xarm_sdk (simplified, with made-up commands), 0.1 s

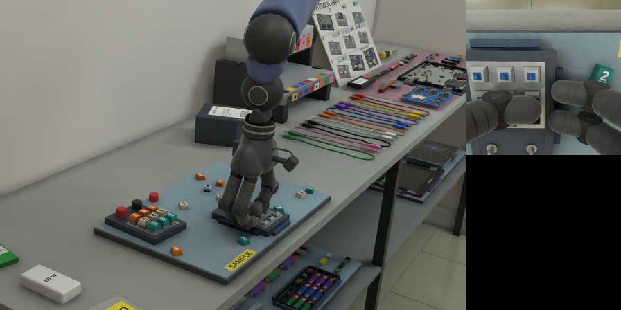R 588 137 35, 1 -1 -100, 8 100 -1, 7, tips 0 -13 152, 15 16 160, -15 16 160. Base. Camera 38 1236 654, 44 -82 -37, -86 -50 7
arm.set_servo_cartesian([587.9, 137.3, 34.9, -179.7, 0.8, 175.5])
arm.set_gripper_position(39)
arm.move_thumb(0.0, -13.3, 151.9)
arm.move_index(15.2, 16.3, 160.2)
arm.move_middle(-15.2, 15.9, 159.9)
base.move(0.0, 0.0, 0.0)

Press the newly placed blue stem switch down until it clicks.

arm.set_servo_cartesian([587.9, 138.4, 28.0, -180.1, 0.7, 175.5])
arm.set_gripper_position(98)
arm.move_thumb(0.0, -24.3, 162.9)
arm.move_index(15.2, 18.3, 160.2)
arm.move_middle(-15.2, 17.9, 159.9)
